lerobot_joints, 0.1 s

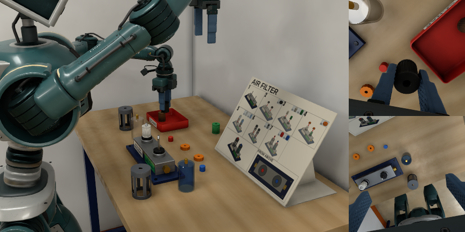R joints 124 5 -86 52 -66 115 -126, 479 -27 477, 0 0 -100, 0 -100 0, 110. L joints 78 70 -83 93 -93 86 -21, 453 417 123, -1 -1 -100, 69 73 -1, 31. Torso joints 452. Base. Camera 156 -1096 674, 20 91 -36, 98 -22 -1
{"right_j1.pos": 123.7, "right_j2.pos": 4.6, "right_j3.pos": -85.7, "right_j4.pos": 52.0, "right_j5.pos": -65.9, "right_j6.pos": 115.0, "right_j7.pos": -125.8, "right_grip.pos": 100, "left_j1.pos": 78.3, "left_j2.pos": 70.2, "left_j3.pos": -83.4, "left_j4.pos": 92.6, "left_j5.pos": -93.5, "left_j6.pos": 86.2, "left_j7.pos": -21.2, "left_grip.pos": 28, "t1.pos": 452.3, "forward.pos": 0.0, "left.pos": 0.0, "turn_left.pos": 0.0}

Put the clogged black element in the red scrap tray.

{"right_j1.pos": 123.7, "right_j2.pos": 4.6, "right_j3.pos": -85.7, "right_j4.pos": 52.0, "right_j5.pos": -65.9, "right_j6.pos": 115.1, "right_j7.pos": -125.8, "right_grip.pos": 100, "left_j1.pos": 76.0, "left_j2.pos": 69.4, "left_j3.pos": -83.5, "left_j4.pos": 82.3, "left_j5.pos": -93.9, "left_j6.pos": 83.2, "left_j7.pos": -26.1, "left_grip.pos": 0, "t1.pos": 452.2, "forward.pos": -0.1, "left.pos": -0.1, "turn_left.pos": 0.0}
